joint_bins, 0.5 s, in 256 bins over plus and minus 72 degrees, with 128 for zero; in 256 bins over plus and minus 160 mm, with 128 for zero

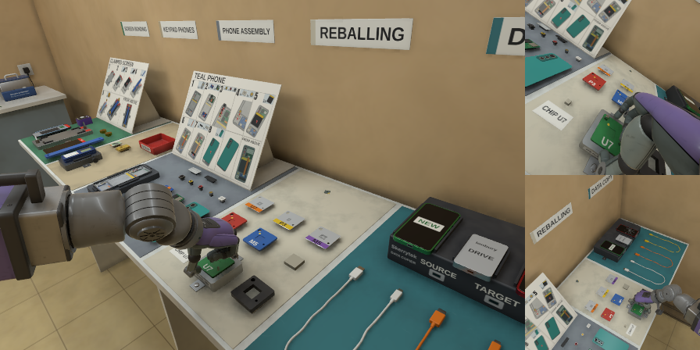R joints 13 81 24 27 -52 -34, 636 -45 32, -3 14 -99, 98 21 0, 36, tips 15 10 112, 15 84 113, 6 37 86, -9 32 78, -18 32 70. Torso joints 659. Base. Camera 469 -550 491, 45 76 -47, 84 -54 -8

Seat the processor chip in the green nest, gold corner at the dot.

128 132 126 127 125 130 94 128 129 128 128 128 128 128 128 128 128 128 128 128 128 128 128 128 128 128
